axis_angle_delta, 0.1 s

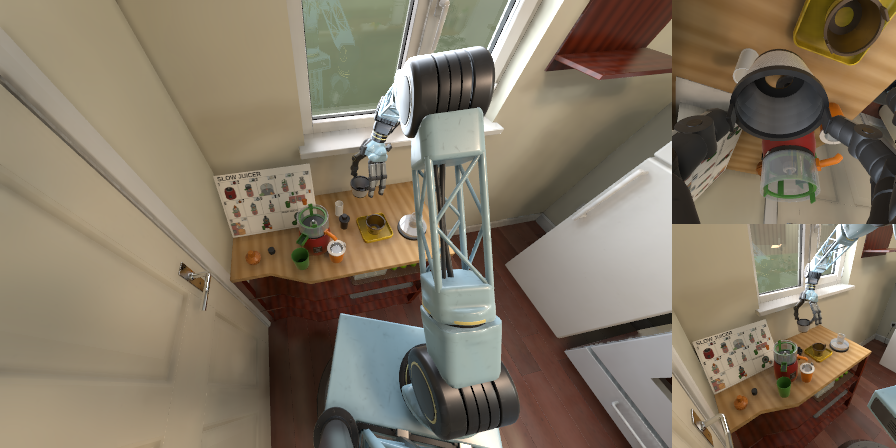R 750 229 261, -23 22 -95, -74 -68 2, 85, tips 0 -59 176, 30 95 176, 0 49 178, -30 97 176. Camera 13 216 920, 59 10 -80, 17 -99 0

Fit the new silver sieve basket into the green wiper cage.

position: -2.8 2.6 2.3; rotation: -0.01 0.02 1.00 10.2; gripper: 7.0; thumb: 0.0 1.7 -0.1; index: 0.0 0.0 0.0; middle: 0.0 -2.5 -0.4; ring: 0.0 0.0 0.0
